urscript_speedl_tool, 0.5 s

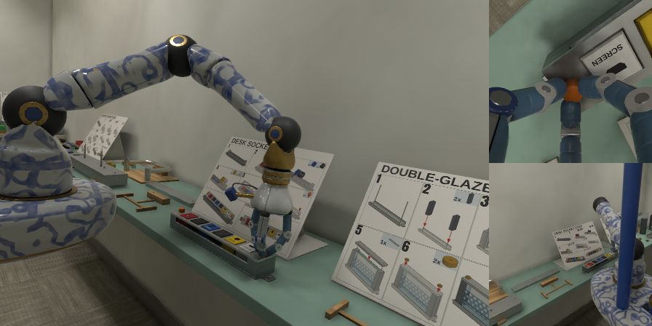R 73 278 640, -4 100 0, 37 1 93, 10, tips 0 -12 146, 14 8 146, -10 6 145. Base. Camera 338, 2 15 99, 99 -10 0

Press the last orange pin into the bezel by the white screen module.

speedl(in_tool([-0.001, -0.002, -0.003, 0.00, 0.00, 0.00]), a=5)
rq_move(228)
set_thumb([-0.004, -0.047, 0.027])
set_index([0.057, 0.033, 0.039])
set_middle([-0.051, 0.030, 0.037])
set_base([0.000, 0.000, 0.000])
